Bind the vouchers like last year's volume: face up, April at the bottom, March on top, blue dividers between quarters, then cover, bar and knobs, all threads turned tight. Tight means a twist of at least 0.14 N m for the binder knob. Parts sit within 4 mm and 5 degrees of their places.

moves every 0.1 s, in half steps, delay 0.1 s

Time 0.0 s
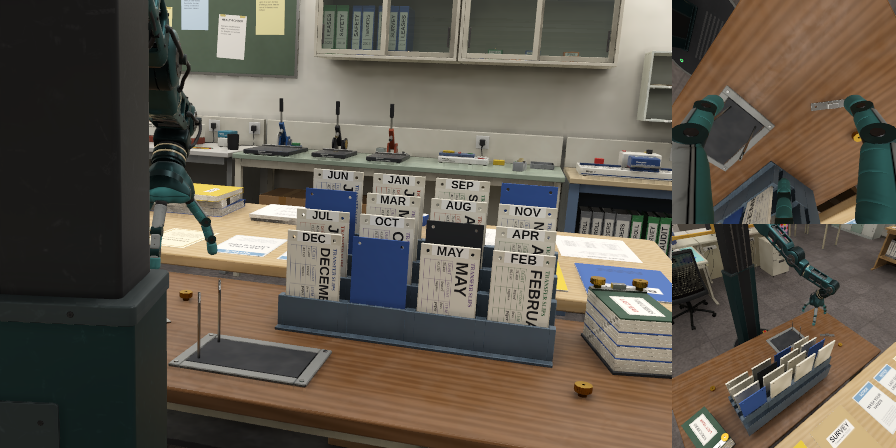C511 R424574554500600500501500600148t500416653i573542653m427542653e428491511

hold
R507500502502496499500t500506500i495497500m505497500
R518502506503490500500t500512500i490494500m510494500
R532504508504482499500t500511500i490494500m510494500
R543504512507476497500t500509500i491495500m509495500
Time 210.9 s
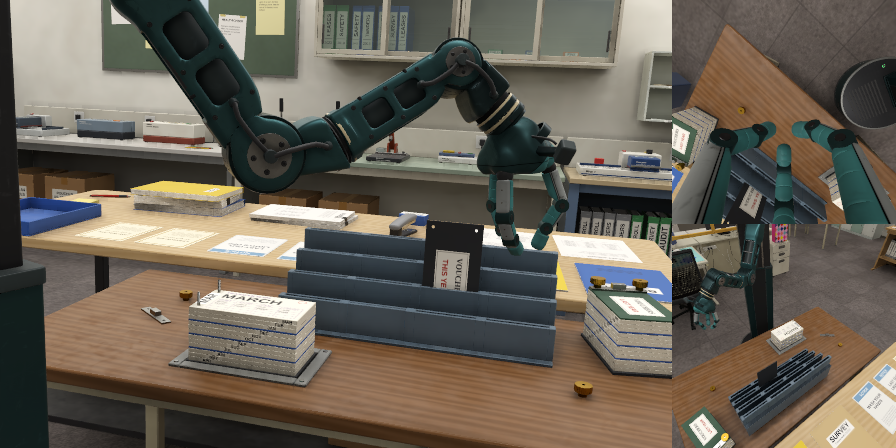C511 R561546478517599500402516508023t500480653i517510653m483510652e477520464

R502504512497500500500 B560504564
B562504566
B560504563
B554503558
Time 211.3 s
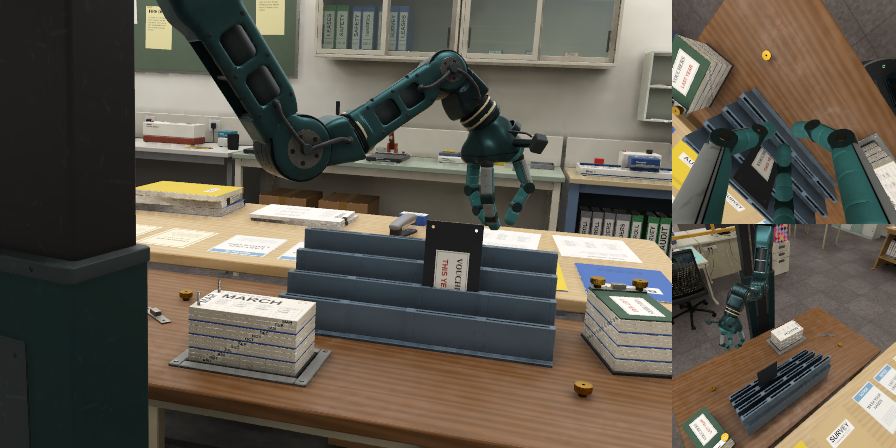C511 R563547528516599502402516490023t500480653i517510653m483510652e482520496

B546503549
B535502536
B521501521
R500496490
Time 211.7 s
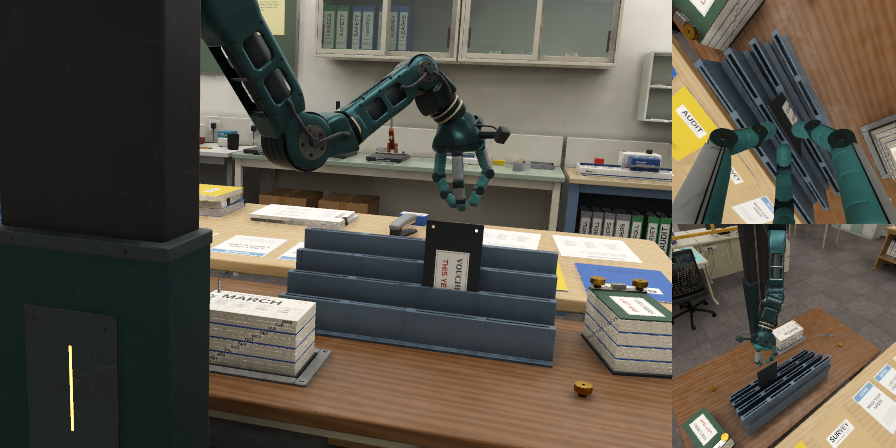C511 R557547566516599504405516475023t500480653i517510653m483510652e482520522

hold
hold
hold
R502502506
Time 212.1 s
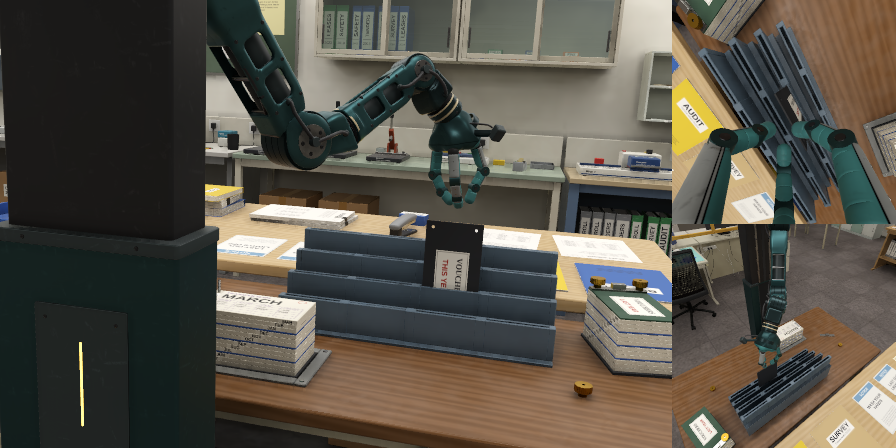C511 R556546567516599505405517474023t500480653i517510653m483510652e482520524

hold
hold
hold
hold
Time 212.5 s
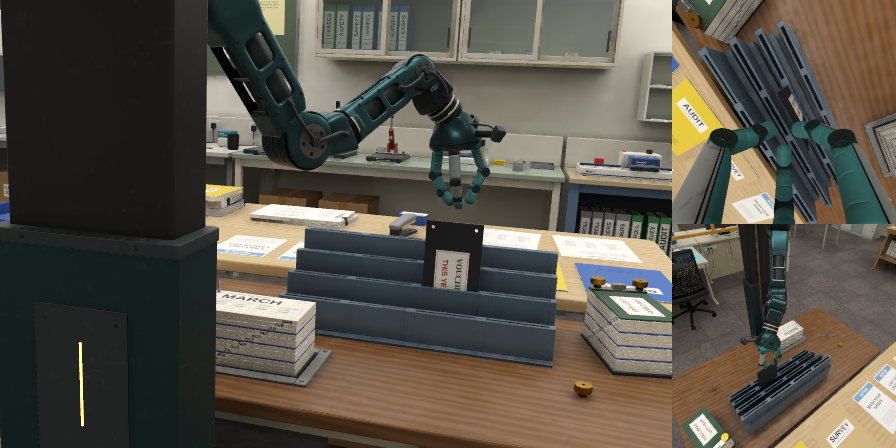C511 R556547568516599505405516474023t500480653i517510653m483510652e482520524

hold
R501514502
R501526502
R500534500
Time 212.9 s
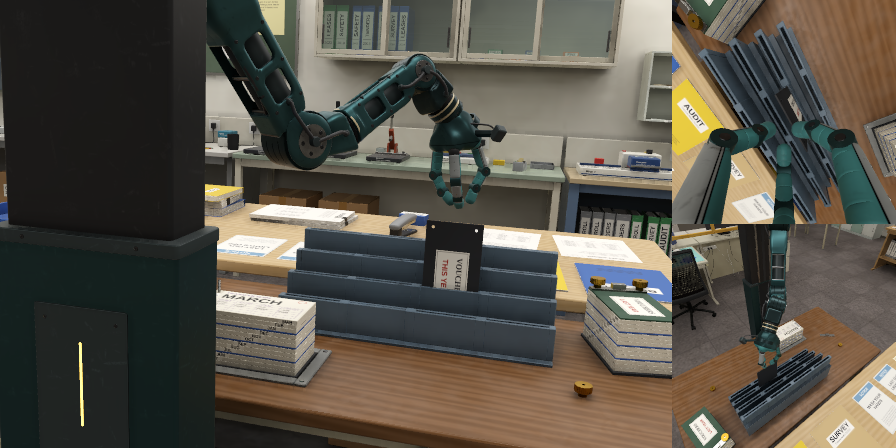C511 R556547568516599505405517474023t500480653i517510653m483510652e482520524

R500534497500502500500
R500532497
R499528498
R498522501
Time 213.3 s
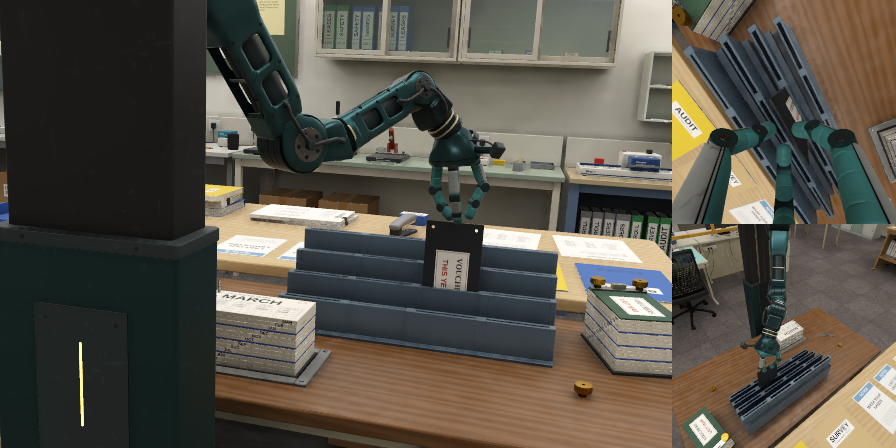C511 R557554567516599504405516475023t500480653i517510653m483510652e481521523

R498518501
R500510500
hold
hold
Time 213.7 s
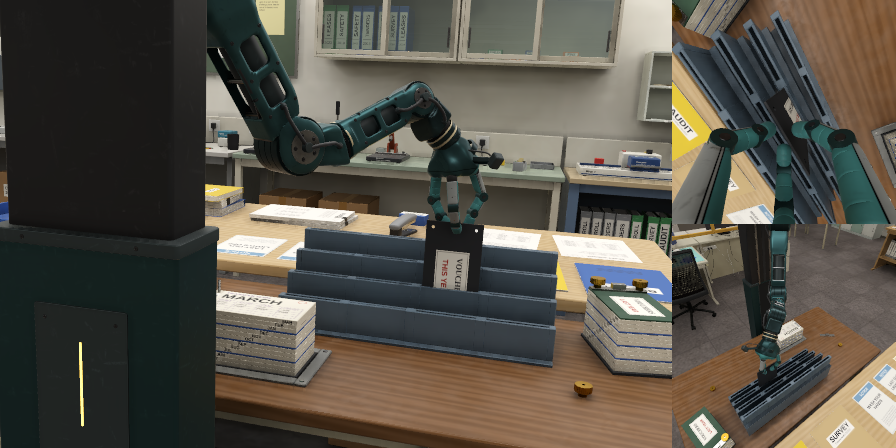C511 R556558567516599504405516475023t500480653i517510653m483510652e480522522

hold
Rt500505500i495497500m504498500
hold
Rt500505500m504498500
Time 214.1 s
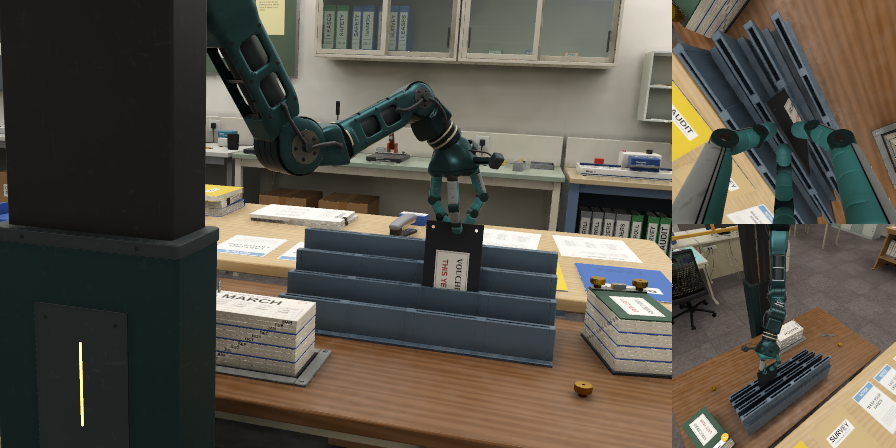C511 R557558567516599505405516475019t500482653i515509653m484509653e480522522

Rt500505500i495497500m504497500
Rt500505500i495497500m504497500
Rt500505500i495497500m504497500
R498502501t500506500i499499500m505497500
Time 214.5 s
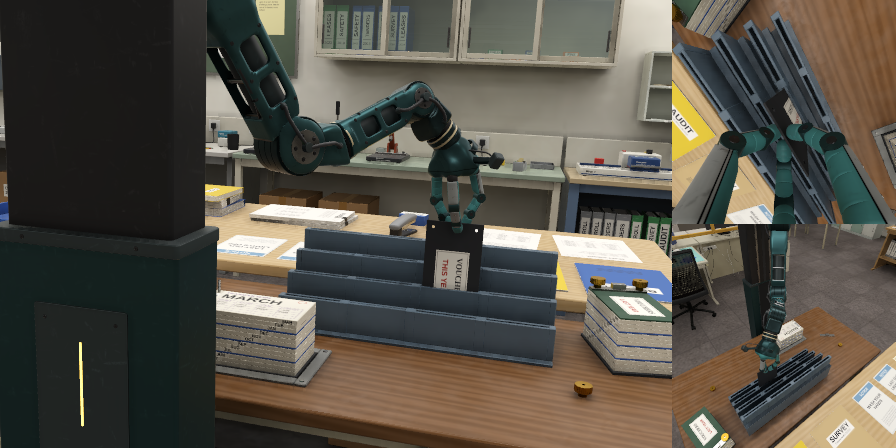C511 R557558567516599505405516475007t500488653i510506653m489506653e480522522

Rt500506500i499500499m505497500
Rt500506499m505497499
R500500500t500505497i492495496m506497497
Rt500513491i480489488m516491488
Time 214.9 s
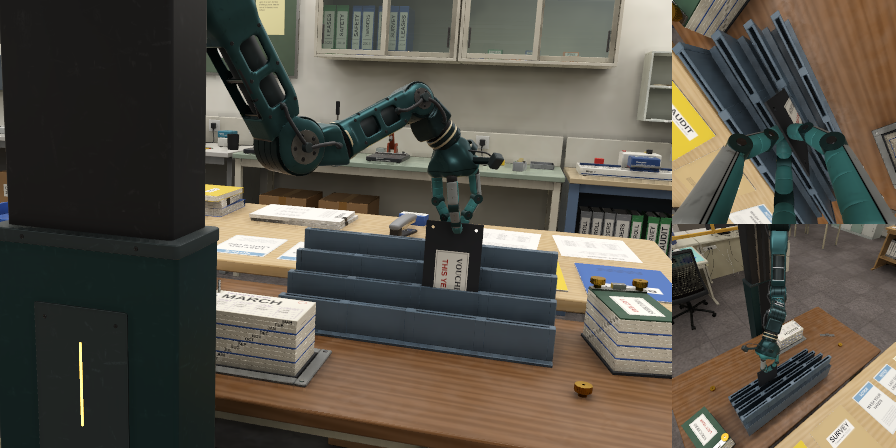C511 R556558568516599505405517475003t500493654i511507654m492504653e480522522

Rt500521486i471483479m525485479
Rt500523485i469482476m527484477
hold
R500490500
R500472500
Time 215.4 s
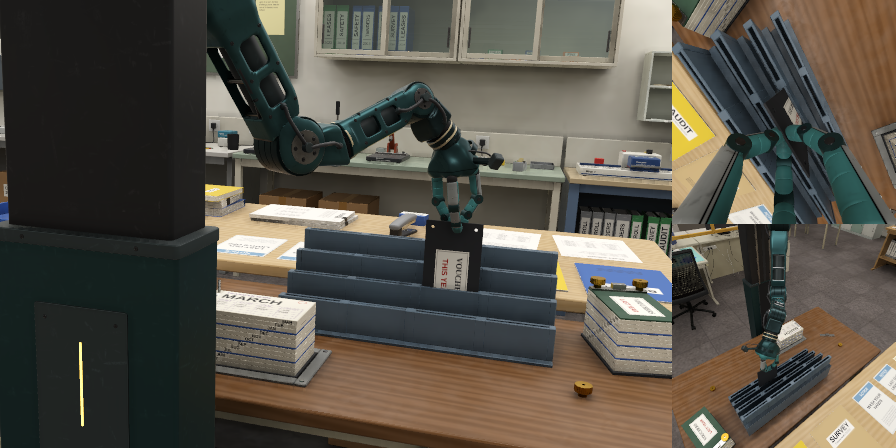C511 R556558567516599504405516475000t500494652i509505653m494503652e480522522

R501452502
R500436500
R493422501499498498500
R480414501495498497500
